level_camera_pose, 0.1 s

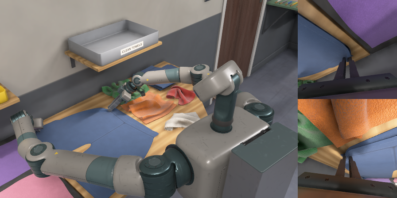R -224 995 1377, -66 75 -2, 3 1 -100, 13. L -590 995 1187, -10 76 64, -99 0 -15, 12. Base. Camera 1015, 0 56 83, 100 0 0
R444749594434575498503501400013 L352749547490576564401500485012 B500500500

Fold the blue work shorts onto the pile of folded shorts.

R444749593434575498503501400007 L354750547490577564401501485006
